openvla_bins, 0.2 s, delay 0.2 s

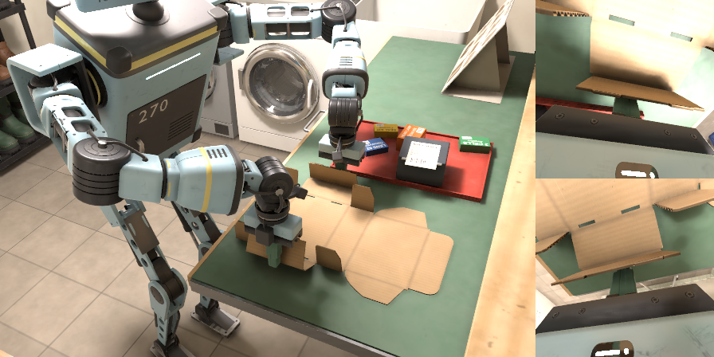R 14 174 1090, 3 83 56, 87 26 -43, 0. L 197 3 1377, 6 79 61, -88 -25 40, 0. Base. Camera 1662, -5 -81 -59

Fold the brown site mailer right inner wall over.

137 119 141 132 129 125 0 128 128 128 128 128 128 0 128 128 128
